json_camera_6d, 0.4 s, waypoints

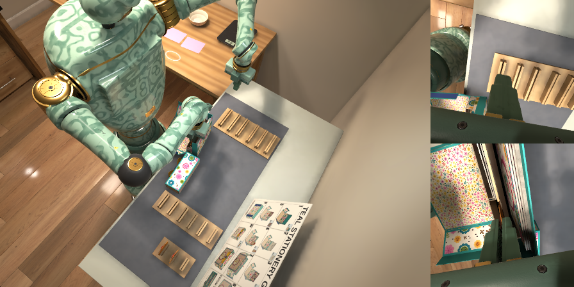R -91 -21 1079, -11 45 89, 91 40 -9, 3. L 89 -239 1119, -7 45 89, 83 52 -20, 0. Base. Camera 1875, 7 -46 -89
{"right": {"position": [-0.091, -0.021, 1.079], "rotation": [0.399, -0.799, 0.449, 0.911, 0.403, -0.093], "gripper": 0.003}, "left": {"position": [0.089, -0.239, 1.119], "rotation": [0.551, -0.725, 0.413, 0.831, 0.520, -0.195], "gripper": 0.000}, "base": [0.000, 0.000, 0.000]}

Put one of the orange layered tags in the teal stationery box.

{"right": {"position": [-0.091, -0.021, 1.078], "rotation": [0.399, -0.799, 0.449, 0.910, 0.403, -0.092], "gripper": 0.018}, "left": {"position": [0.089, -0.239, 1.119], "rotation": [0.551, -0.725, 0.413, 0.831, 0.520, -0.195], "gripper": 0.000}, "base": [0.000, 0.000, 0.000]}
